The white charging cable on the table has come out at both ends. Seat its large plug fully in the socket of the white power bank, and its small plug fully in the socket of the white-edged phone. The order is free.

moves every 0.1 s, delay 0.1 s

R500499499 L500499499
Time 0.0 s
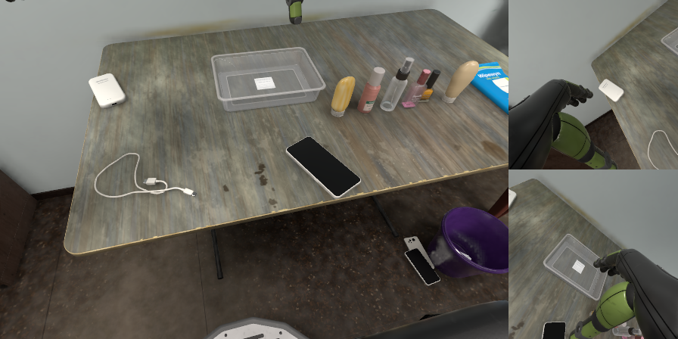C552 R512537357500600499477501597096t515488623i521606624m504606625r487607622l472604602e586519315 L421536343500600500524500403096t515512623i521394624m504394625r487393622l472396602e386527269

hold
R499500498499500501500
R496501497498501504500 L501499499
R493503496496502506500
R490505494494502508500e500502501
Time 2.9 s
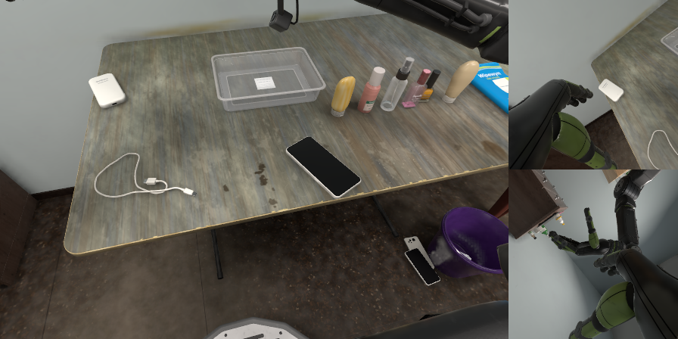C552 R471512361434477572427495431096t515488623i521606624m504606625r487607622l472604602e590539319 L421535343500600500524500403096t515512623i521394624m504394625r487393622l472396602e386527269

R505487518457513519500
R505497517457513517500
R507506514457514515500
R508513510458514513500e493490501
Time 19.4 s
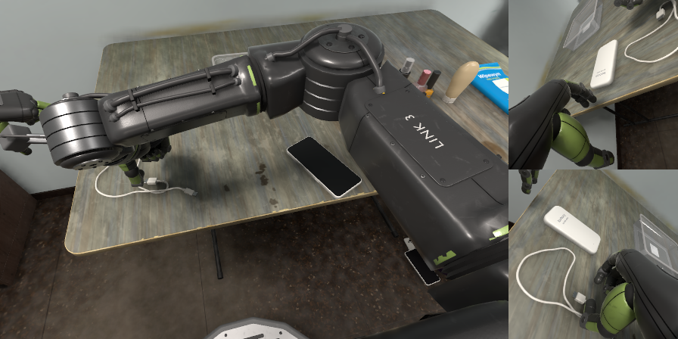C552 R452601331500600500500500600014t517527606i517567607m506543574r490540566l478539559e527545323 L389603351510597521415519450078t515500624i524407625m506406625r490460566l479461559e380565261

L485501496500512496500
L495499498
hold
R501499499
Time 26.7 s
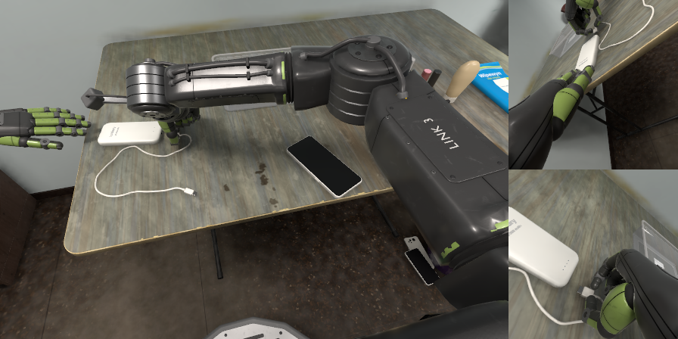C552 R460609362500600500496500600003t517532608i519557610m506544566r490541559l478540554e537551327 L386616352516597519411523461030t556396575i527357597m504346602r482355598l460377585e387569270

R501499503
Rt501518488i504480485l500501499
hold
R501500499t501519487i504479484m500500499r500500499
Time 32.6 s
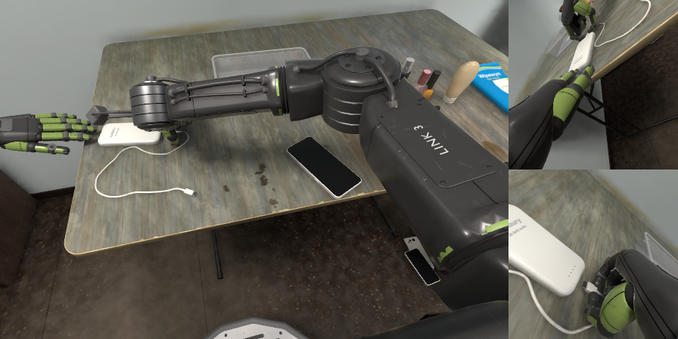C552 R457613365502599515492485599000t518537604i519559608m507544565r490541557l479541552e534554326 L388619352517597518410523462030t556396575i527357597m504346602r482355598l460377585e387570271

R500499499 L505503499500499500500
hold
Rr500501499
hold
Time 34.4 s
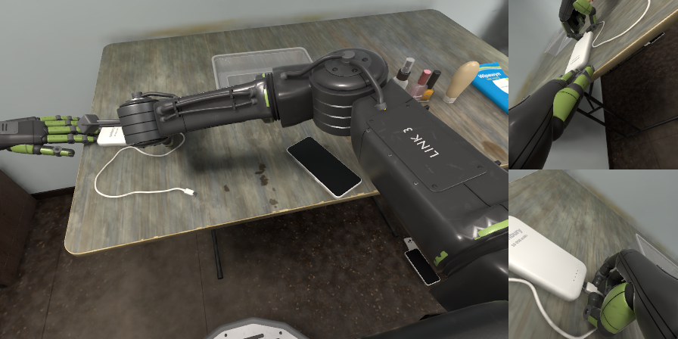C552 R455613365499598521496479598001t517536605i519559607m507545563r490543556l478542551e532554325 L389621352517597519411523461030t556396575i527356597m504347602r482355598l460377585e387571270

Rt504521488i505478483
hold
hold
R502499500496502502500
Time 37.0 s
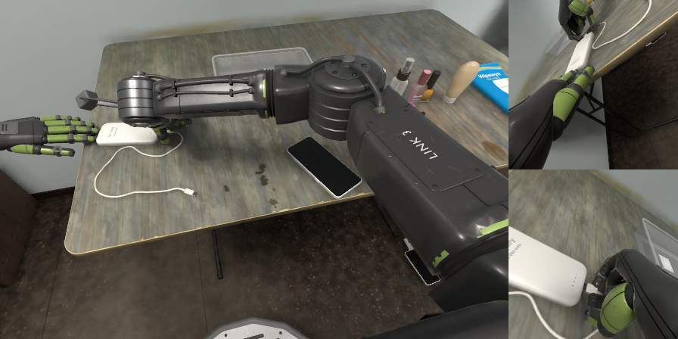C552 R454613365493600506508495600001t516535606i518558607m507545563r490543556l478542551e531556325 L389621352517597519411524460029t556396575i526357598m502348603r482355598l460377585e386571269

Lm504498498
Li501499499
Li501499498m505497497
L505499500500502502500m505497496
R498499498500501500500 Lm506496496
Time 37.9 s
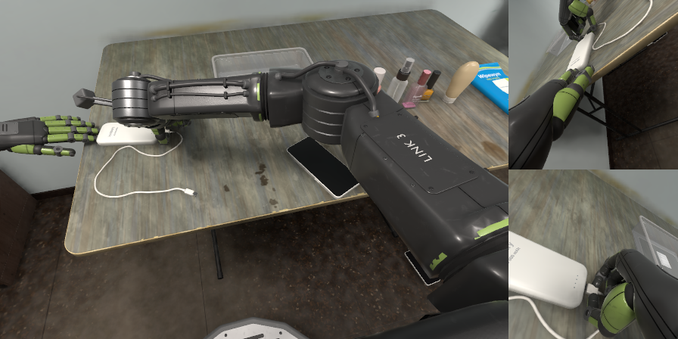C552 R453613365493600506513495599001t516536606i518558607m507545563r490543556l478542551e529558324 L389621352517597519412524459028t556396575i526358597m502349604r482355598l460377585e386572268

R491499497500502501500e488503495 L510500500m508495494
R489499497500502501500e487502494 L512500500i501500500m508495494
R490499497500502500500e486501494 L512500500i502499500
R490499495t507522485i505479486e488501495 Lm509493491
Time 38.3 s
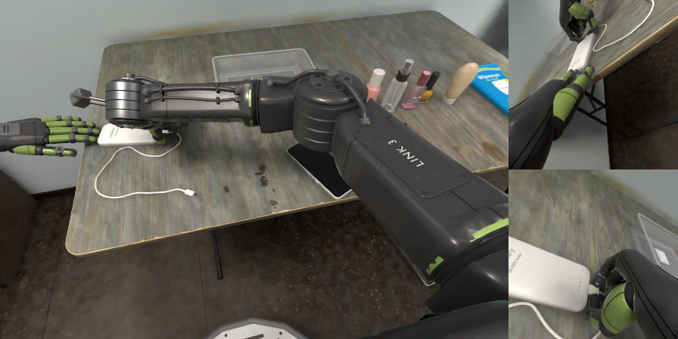C552 R452613365494600506518495598000t513536605i518558607m507545563r490543556l478542551e526559323 L390621352518596520412525458027t556396575i526359599m502350606r482355598l460377585e385572267

R491498495e492500496 Li502497498
Re491497497 Lm510493490
Li503496495m510492489
Li503496494m511493490
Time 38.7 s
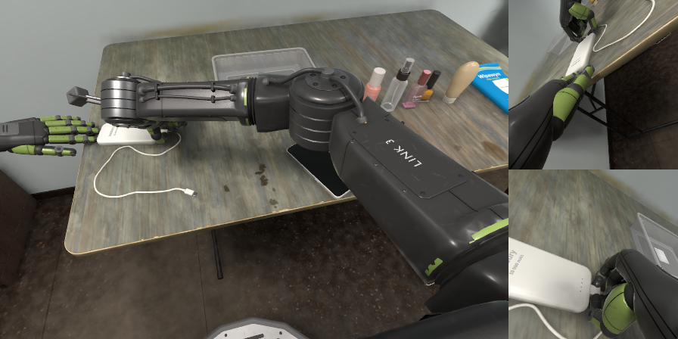C552 R451613365494600507519495598000t512537605i518559607m507545563r490543556l478542551e525558323 L390620352518596520413525458027t556396575i526359600m502349604r482355598l460377585e385572267

hold
Li503495493m512492490
R495498496500497501500 L509499501
R497498496500495501500 L506499501i503495492m512492489
R499498497500494500500 L505499500i503496493m512493489
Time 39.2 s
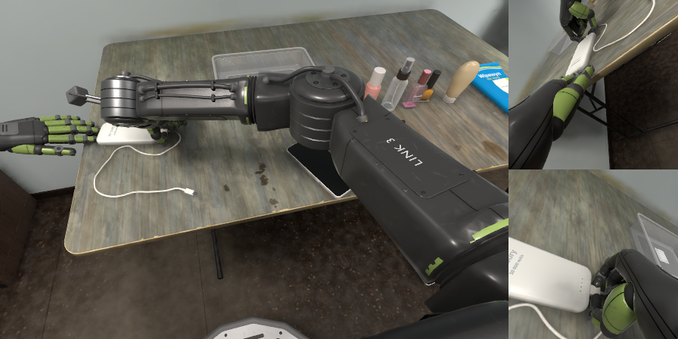C552 R451613365493600506517495598000t512537605i518559607m507545563r490543556l478542551e527558323 L390621352518596520413525458028t556396575i527357598m503348604r482355598l460377585e386572268

R500498497500494500500 L503498500i502496494m511492487
R501498497500494500500 L501498499i499499498m510493490
R502498498500495500500 L500498499i498500499m507493489
R502498498 Lm506494490
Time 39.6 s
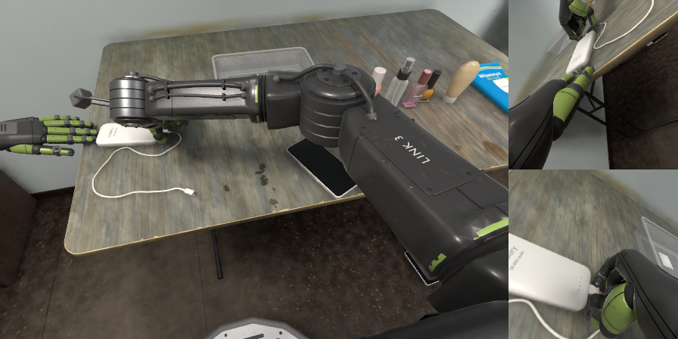C552 R452613364492600506509495599000t514536605i518559607m507545563r490543556l478542551e530558324 L388621352517597519412524460030t556396575i528356597m512345600r482355598l460377585e387571269

Li499500499m502494490
Lm500497494
Li499499498m499496494
Lm498497494
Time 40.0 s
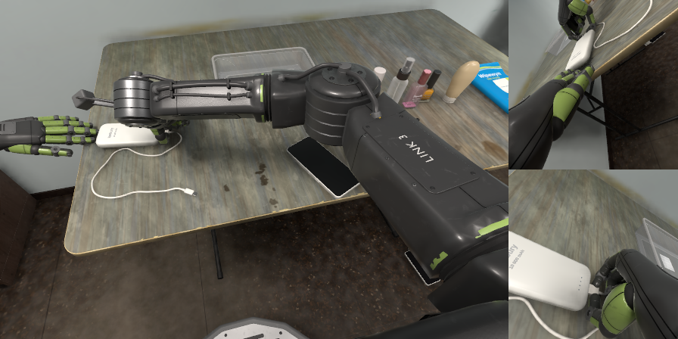C552 R453613364492600506508495600000t514536605i518559607m507545563r490543556l478542551e531558324 L388621352517597519411523461031t556396575i527357598m512343596r482355598l460377585e387571269

Rt506521486 Li500499497m498497496
Li500499497
Li500499496m499498498
Rt504519488i504481488 Lm498499499
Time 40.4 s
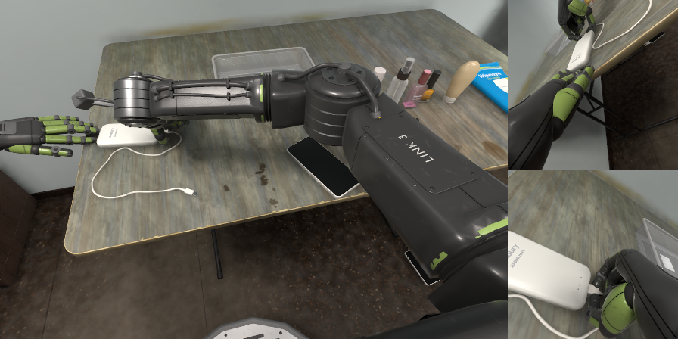C552 R453613364492600506508495600001t514536605i518558607m507545563r490543556l478542551e531558324 L388621352517597519411523461031t556396575i526357598m509343595r482355598l460377585e387571270

Rt502508496i502491496 L502494499m498499499
Rt500499500i500500501 L501488498i500499500m497499500
Rt500497501i499502500 L499485497i500501503m497500500
Rt500496500i499504499 L498485496m498503505
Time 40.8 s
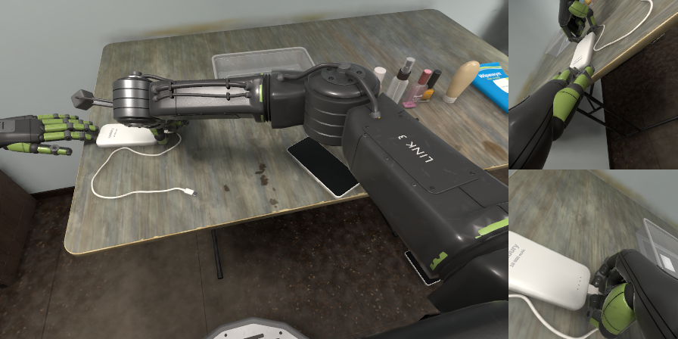C552 R452613364492600505508495600003t514534606i519560608m507545563r490543556l478542551e530558324 L388618352517597519411523461032t556396575i527355595m506342595r482355598l460377585e386570269

Rt500490499i498512499m500499504r500498503l500499501 L499484495i500501501m499504506
Rt502487500i499513499m500498507r500497504l501498505 L501483495m500503505
Rt502492500i499508500m500498508r500498506l500499504 L503482493
Rm500500506r500500504l500499503 L505481490
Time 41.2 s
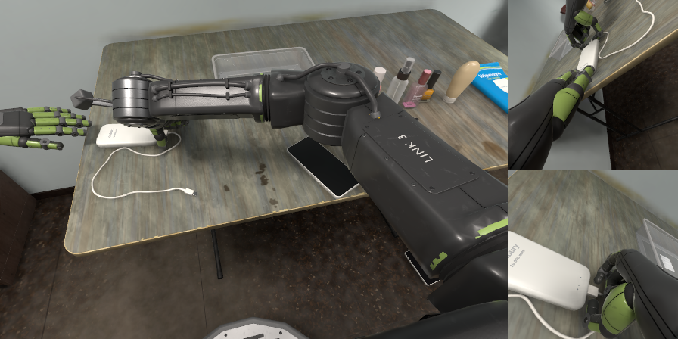C552 R452613364492600505508495600016t514525606i517570607m507543566r490541558l478540553e530558324 L388613350516597519411522461030t556396575i526357597m504345601r482355598l460377585e384568266

R501499500t501501500m500501504r500500503l500500502 L506480489
Ri500499500m500501503r500500502 L505480489
Rr500500502l500500502 L505480490
Rr500500502 L505480490
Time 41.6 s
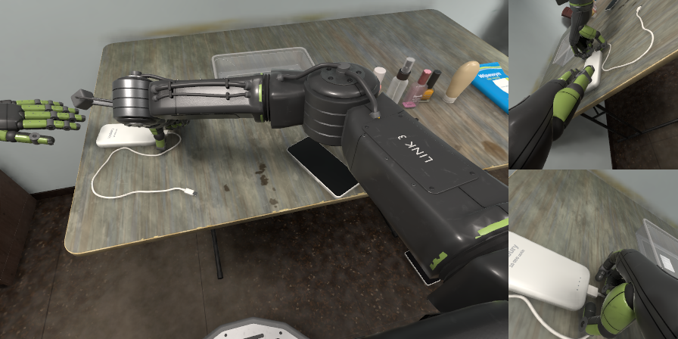C552 R452613364492600506508495600020t516523606i517572607m507544573r490540563l478540557e530558324 L389604346516597519411522461030t556396575i526357597m504346602r482355598l460377585e379566259

Rr500500502l500500502 L504486493
hold
Rr500500501l501500501
L502499499
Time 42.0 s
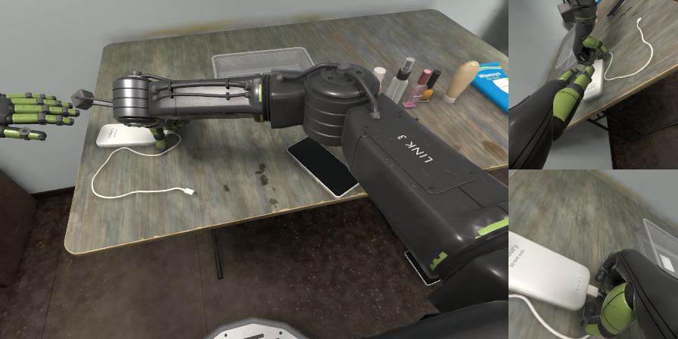C552 R452613364492600505508495600020t516523606i517571607m507544574r490540565l478540559e530558324 L390599344516597519411523461030t556396575i526357597m504346602r482355598l460377585e378565257

Rl501499501
hold
hold
Lt507505502i499503504m500504504
Lt521527516i495513513m499533521r500515513l501504505
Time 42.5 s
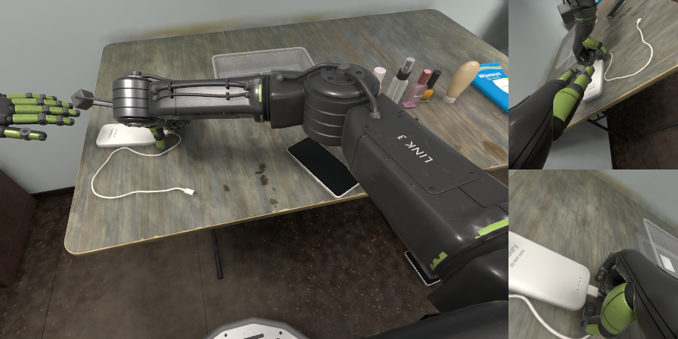C552 R452613364492600505508495600020t516523606i517571607m507544574r490540566l479539560e530558324 L391599343516597519411523461030t557397575i526357597m504347602r482355598l460377585e378565257

Lt517557535i491526521m500584516r503561522l504529518
Lt489582546i490527520m502602476r506596496l513569509
Lt443592534i493526515m502575452r507586456l517578476
Lt446565518m502530456r508546448l512554458
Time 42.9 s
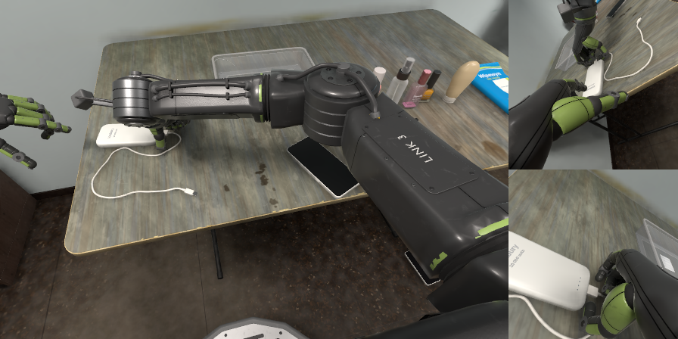C552 R452613364492600506508495600020t516523606i517571607m507544574r490540566l479539560e530558324 L391600343516597519411523461032t568460615i517382618m504444606r483436612l469426603e378565257

Lt460537501r503510472l507517465
Li500503501r499501493l504501486
Lt493499499i500504501r500500496l502499495
R502491499 Lt496486500i500511502m500500499
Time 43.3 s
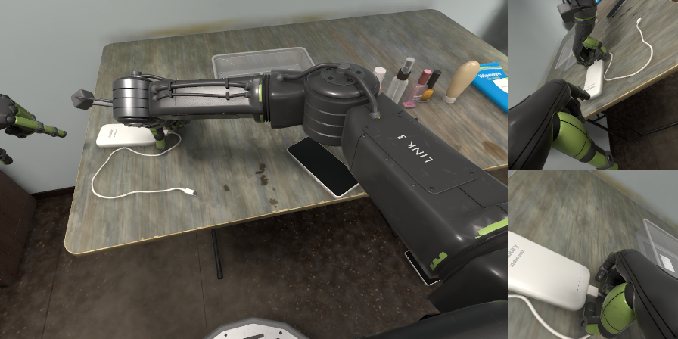C552 R452613364492600506508495600020t516523606i517571607m507544574r490540566l479539560e530558324 L391599343516597519411523461069t517510624i515396624m506457575r490460569l478461561e378565257

R502480499500499500500 Lt498485499i500517498
R506475499 L509497496499497500500t499487495i500515496
R512477497501497500500 L519495491498494501500t500489488i500512488e492497483
R527483493501493500500 L525493488498493501500t501489484i501511484e491496479
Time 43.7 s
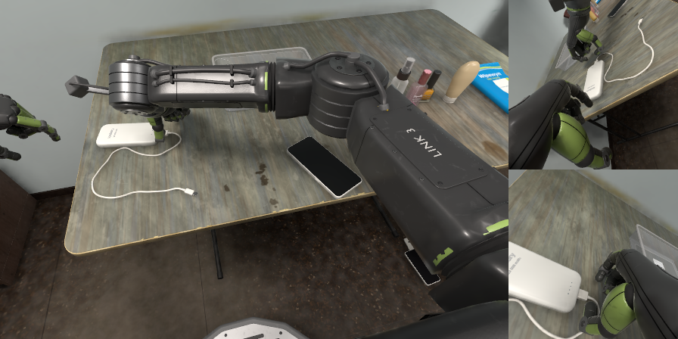C552 R455604364493600506506495600020t516523606i517571607m507544574r490540566l479539560e534554326 L394599342515597518412521457041t515492619i515415620m506457574r490460566l479461559e376565253

R544487489502489501500 L527493488498493501500t501490487i501510487e492495480
R553491487502487501500 L527494488498492500500t502487493i502510494
R554493486502487501500 L526494488498492500500i501510499
R553492486502487501500e565494495 L525494488498493500500t501493499i501503500
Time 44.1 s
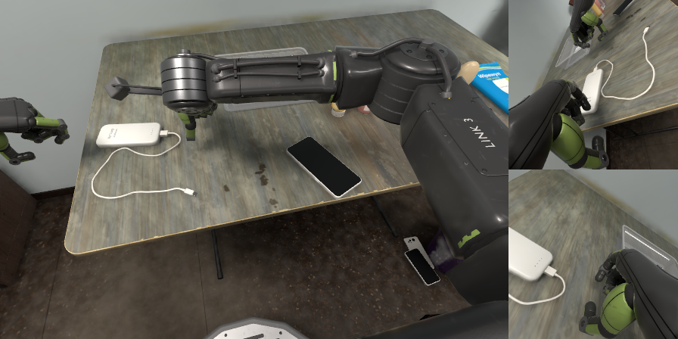C552 R475600359490599508488491599020t516523606i517571607m507544574r490540566l479539560e560552328 L405597337512598516418519447020t517478607i517428608m506457574r490460566l479461559e373563246

R553492486502486500500 L524494488498493500500t500493497i501507497m500500498r500500498l500500499
R553492486502486500500 L525494488498493501500t500498500i501504500m501500500r500499500l500500501
R553492486501487501500 L526494489498492501500t500500499i501507498m500500499r500500499l500501500
R554493486501487501500 L527496490498492501500t500505501i500501501m500500501r500500501l500500501
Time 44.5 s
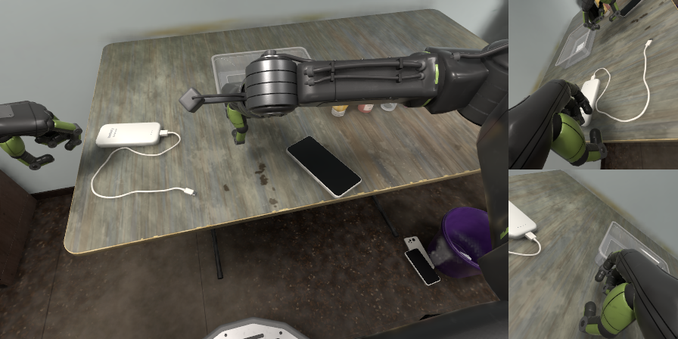C552 R497597353487599508469488594020t516523606i517571607m507544574r490540566l479539560e588550321 L415595333509599514424516437012t517473606i518435607m506457573r490460565l479461559e371561242

R553493486502486500500e562496462 L526497490498492500500t500500499i500502500
R552494485502486500500e559495456 L527498491497492500500t500490497i501509497m500500499r500500499l500499498
R552496484502486500500 L528499493497492501500t500497500i500500501m500500501r500500501l501500500
R552499483502485500500 L530501494497492501500t501493499i501505498m500500499r500500499l501500499
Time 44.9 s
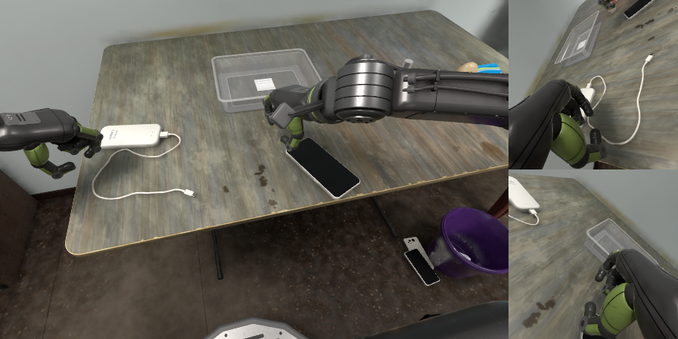C552 R519596347485598509450485585020t516523606i517571607m507544574r490540566l479539560e613550302 L427595329506599511432513428005t517469604i519441605m506457573r490460565l479460558e371560242

R551500481502485501500 L529502494498492501500t500503502i499494502m500500501r500500501l500500501
R550503479502485501500 L530503495498492501500l500500501
R550505478502484500500 L530505496497491500500i499495502
R549507478502483500500e520503439 L530506497497491500500
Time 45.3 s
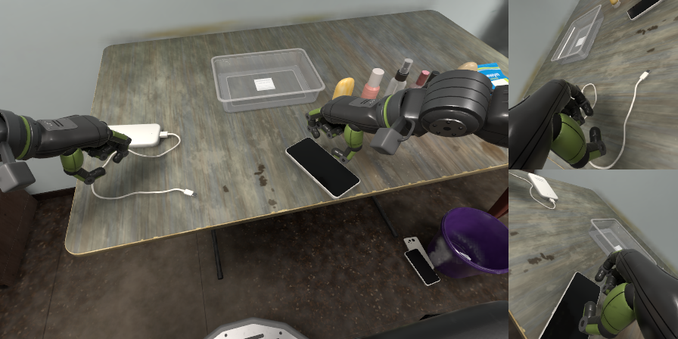C552 R538596339482598509435481573020t516523606i517571607m507544574r490540566l479539560e627550282 L438597328504600509440509421009t517471606i518436607m506457574r490460566l479461560e372561247

R548508477502483500500e514503443 L531506498497491501500
R544509475502485500500e507504447 L531506498497491501500e511502527
R539510474501487500500 L531505498498491501500e514502528
R531513472500491500500 L530506497497491501500
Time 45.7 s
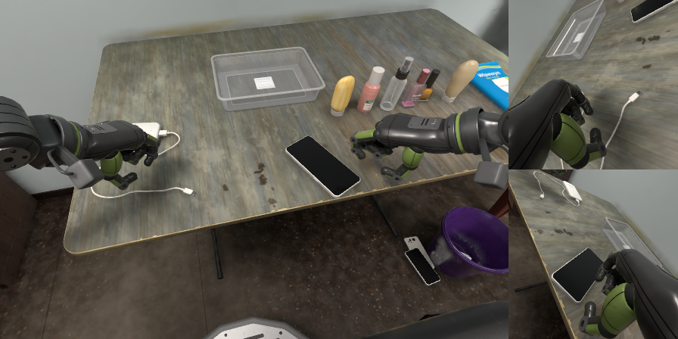C552 R559600328478597508419478555020t516523606i517571607m507544574r490540566l479539560e633551252 L452599327501600505453505412011t517471606i518435608m506457574r490460566l479461560e378562261

R525515469500494500500 L530507497497491500500
R519516467 L530507498497491500500
R515515466 L529506498497491501500
R508510477 L520504498499494501500
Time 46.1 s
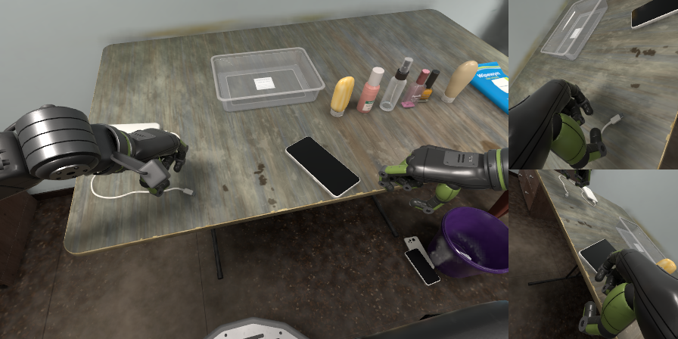C552 R568607314478597507417477551020t516523606i517571607m507544574r490540566l479539560e632552234 L466602326500600500465500406011t517471606i518435608m506457574r490460566l479461560e387566273

R502503491
R499500499 L499500500500499500500
hold
hold
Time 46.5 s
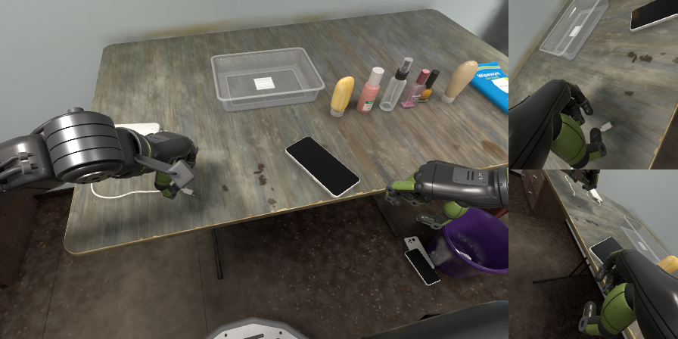C552 R569608312478597507417477550020t516523606i517571607m507544574r490540566l479539560e631552232 L468603326500600500468500405011t517471606i518435608m506457574r490460566l479461560e389566275

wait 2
L499500500
R498500500 L498501501
Re500503499
hold
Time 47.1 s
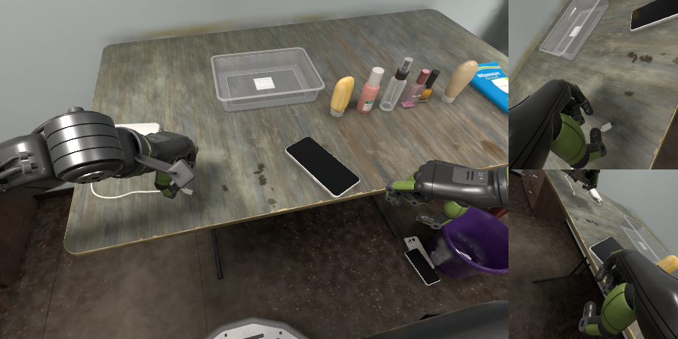C552 R569608312478597507417477550020t516523606i517571607m507544574r490540566l479539560e631552232 L467603326500600500468500405011t517471606i518435608m506457574r490460566l479461560e388567275

hold
Ri500500501
Rt508504503i499506504m499500504r500500501
Rt532520502i500526509m498505525r500498510l500499503
Rt547540493i504553502m497543550r497518543l498504523
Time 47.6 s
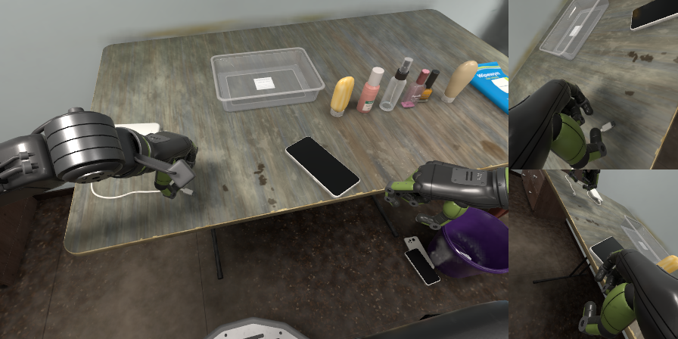C552 R569608312478597507417477550019t520525608i516574610m506543576r490540566l479539560e631552232 L467603326500600500468500405011t517471606i518435608m506457574r490460566l479461560e388567275

Rt543556478i506558491m499596534r491567551l490533543
Rt517560468i508541485m500602504r492600523l483576528
Rt494547471i508522485m497571478r495585494l483579503
Ri505510491
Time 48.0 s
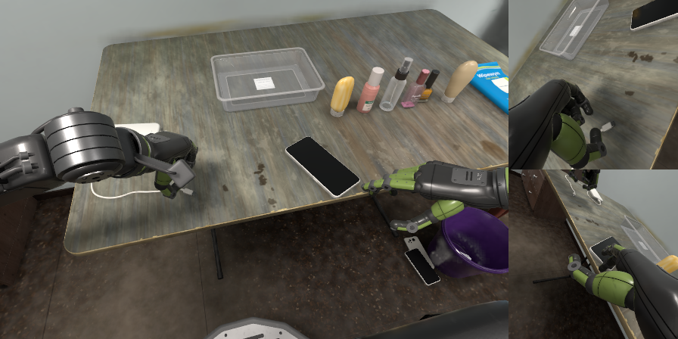C552 R569608312478597507417477550036t571586585i523636604m505639615r482617617l468588604e631552232 L467603326500600500468500405011t517471606i518435608m506457574r490460566l479461560e388567275

Rt490509495m499507492r501512490
Rt494503500r500507493l499505495 L499500500
R498504498r500505495 L498507500
R496510494 L497515501
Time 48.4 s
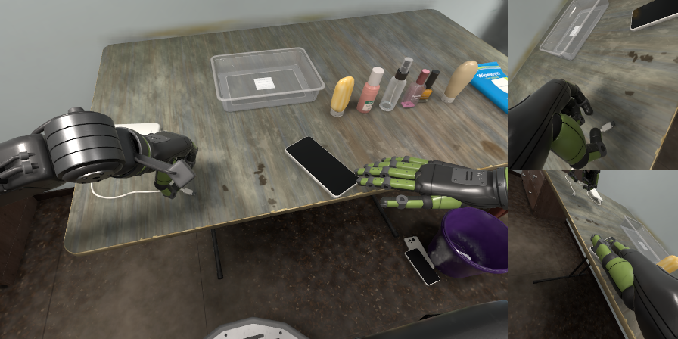C552 R569608312478597507417477550030t558603574i526643597m504653602r483642601l461621587e631552232 L467603326500600500468500405011t517471606i518435608m506457574r490460566l479461560e388567275

R495513492t501500500 L497518502500501500500
R496513492t501500500 L497517502
R496514492500499500500 L498514501
R495514491t501500500 L499510500
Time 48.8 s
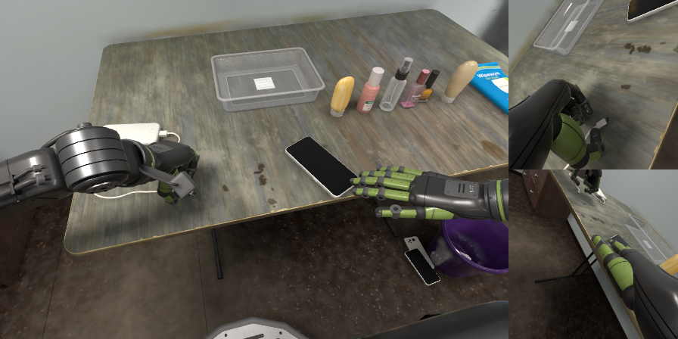C552 R568614308478597507417477550030t557603574i526643597m504653602r482645597l460622585e631552231 L466611327499600500467500406011t517471606i518435608m506457574r490460566l479461560e388571273

R496509494t499500500 L499506500
L499502500
Rt499500500
hold
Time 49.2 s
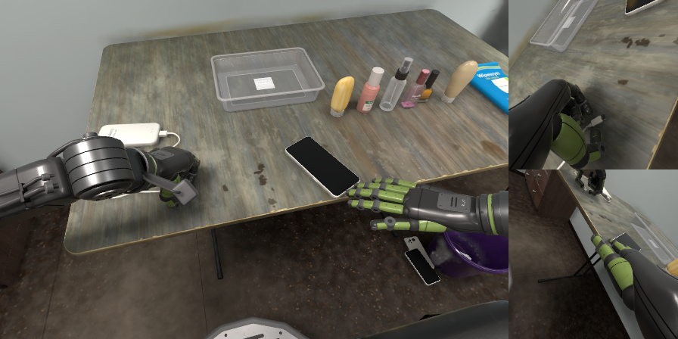C552 R567617306478597507416477550030t557603574i526643597m504653602r482645597l460622585e631552231 L466613327500600500467500406011t517471606i518435608m506457574r490460566l479461560e388572273

Rt499501500 Lt500497500i500504500
Lt500495500i500505500
Rt501500500
Rt501500500 Li500505500
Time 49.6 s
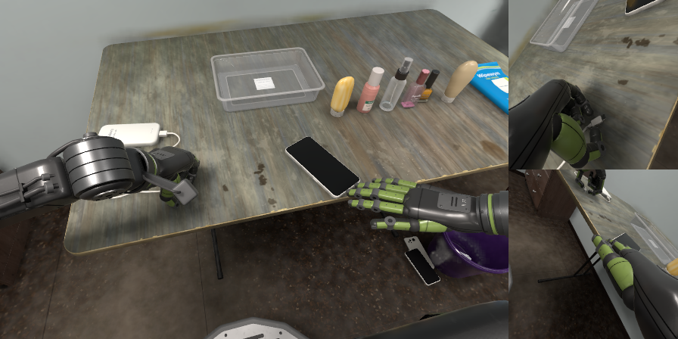C552 R567617306478597507416477550029t556604574i526643597m504653602r482645597l460622585e631552231 L466613326499600500467500406006t517468606i518438608m506457574r490460566l479461560e388572273

Li500505500
Lt500499500i501505500
Rt499500500 Lt500498500i501505500
Lt500497500
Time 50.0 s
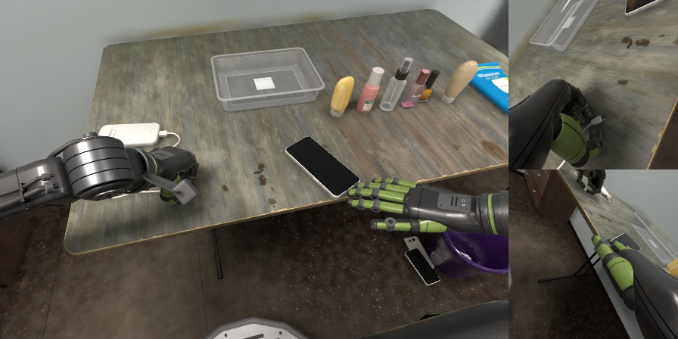C552 R567617306478597507416477550030t557604574i526643597m504653602r482645597l460622585e631552231 L466613326499600500467500406001t517466606i518443608m506457574r490460566l479461560e388572273

Lt501494497i501507496m500500499r500500499l500500499
Lt502485491i503514489m500500497r500500497l500500497
Lt504478484i505521482
Lt503477484m500500497r500500497l501500497
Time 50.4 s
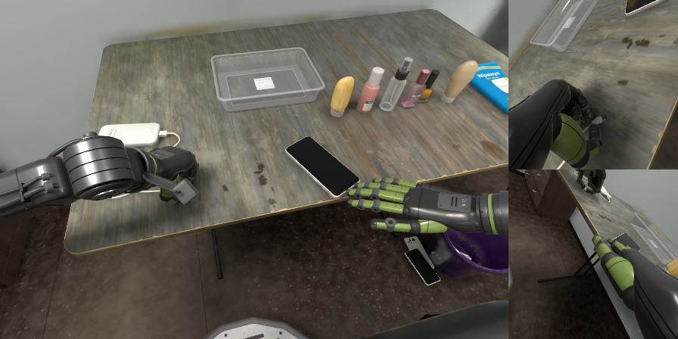C552 R567617306478597507416477550030t556604574i526643597m504653602r482645597l460622585e631552231 L466613326499600500467500406000t517465606i518444608m506457572r490460564l479461558e388572273

Lt504475484i506523482m500500497r500500497l501499498
Lm500500497r500500497l501499498
Lt503476483m500500497r500500497l500500498
L499500500m500500497r500500497l500500498
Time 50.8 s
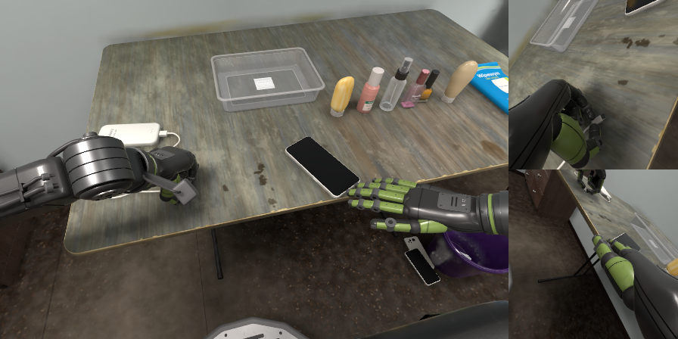C552 R567617306478597507416477550030t556604574i526643597m504653602r482645597l460622585e631552231 L467613327500600500467500406000t518465607i518444609m506457569r490460561l479460555e388572273

L499497500
L500493501m500500497r500499497l500499498
L504489504
L510487507
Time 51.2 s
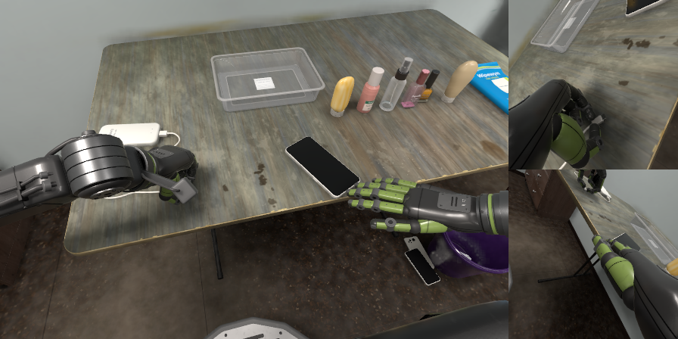C552 R567617306478597507416477550030t556604574i526643597m504653602r482645597l460622585e631552231 L467611327499600500467500406000t518465607i518444609m506457565r491460558l479460553e389571274

R499502501 L516488512500502500500i506524481m500499498r499499499l500499498e514492518
R499505501 L521491517500505500500e517493520
R499506501 L526495522500509500500e522495522
R498506501 L529498525500512500500m500499499r500498499
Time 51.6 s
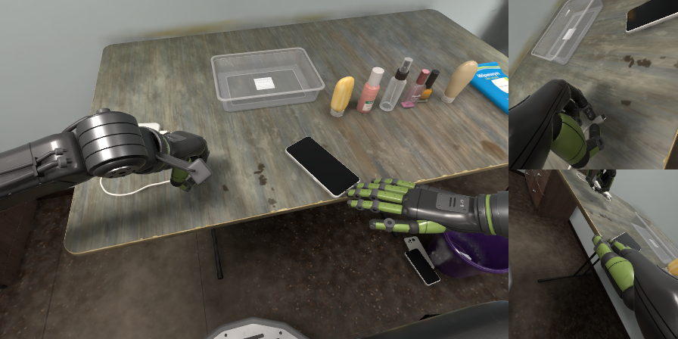C552 R566619307478597507416477550030t556604574i526643597m504653602r482645597l460622585e631552232 L475607333499600500462500408000t518465607i518444609m506456563r490459556l478458551e396568282

R497504502 L531499527500514499500
R497503503 L532499527500514499500
R497502503 L532499528501514499500
R496501504m500499502 L532500528501514500500
